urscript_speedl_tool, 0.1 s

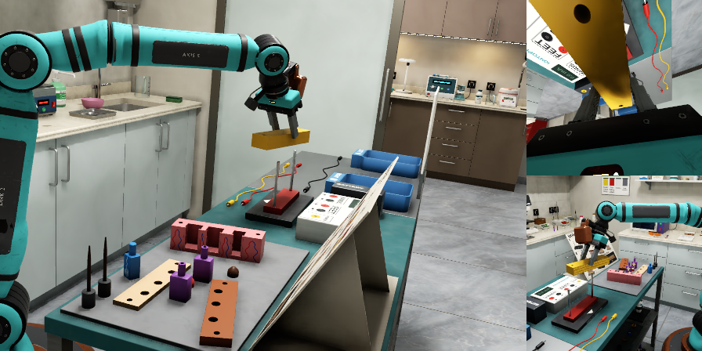R 82 242 1422, 29 87 39, -81 0 59, 49. Camera 480, 2 25 97, 100 -10 0

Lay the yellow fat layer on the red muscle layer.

speedl(in_tool([-0.088, 0.020, 0.084, -0.33, -0.01, -0.58]), a=5)
rq_move(185)
